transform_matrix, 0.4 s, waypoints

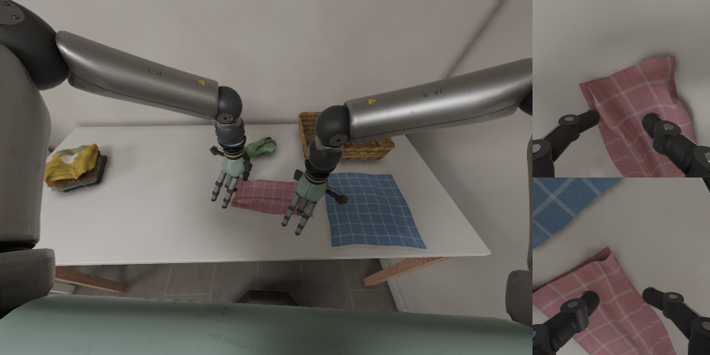R 437 -112 82, 0 1 -100, -85 52 0, 40, tips 0 -30 145, 23 103 129, 0 28 146, -23 101 131. L 512 113 83, 0 1 -100, 85 -53 0, 39, tips 0 29 145, 23 -102 129, 0 -28 147, -23 -102 129. Base. Camera 130 3 612, 61 3 -79, 4 -100 0
right matrix: -0.520 -0.854 0.005 0.437 -0.854 0.520 0.007 -0.112 -0.008 -0.001 -1.000 0.082; gripper: 0.040; thumb: 0.000 -0.030 0.145; index: 0.023 0.103 0.129; middle: 0.000 0.028 0.146; ring: -0.023 0.101 0.131
left matrix: 0.527 0.850 0.001 0.512 0.850 -0.527 0.006 0.113 0.005 -0.003 -1.000 0.083; gripper: 0.039; thumb: 0.000 0.029 0.145; index: 0.023 -0.102 0.129; middle: 0.000 -0.028 0.147; ring: -0.023 -0.102 0.129
base: 0.000 0.000 0.000

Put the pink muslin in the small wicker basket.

right matrix: -0.844 -0.536 0.015 0.437 -0.536 0.844 0.005 -0.087 -0.015 -0.003 -1.000 0.086; ring: -0.023 0.104 0.128
left matrix: 0.848 0.530 0.002 0.557 0.530 -0.848 0.005 0.086 0.005 -0.003 -1.000 0.087; gripper: 0.040; thumb: 0.000 0.028 0.145; index: 0.023 -0.103 0.129; ring: -0.023 -0.103 0.129
